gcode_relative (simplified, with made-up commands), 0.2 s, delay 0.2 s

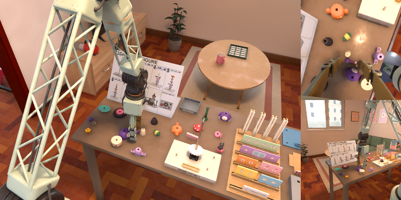R 597 -67 42, 0 0 -100, -99 -17 0, 83. Camera -125 -415 956, 70 27 -66, 38 -92 3

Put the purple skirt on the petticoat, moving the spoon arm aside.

G91 G1 X0.2 Y0.0 Z-1.8
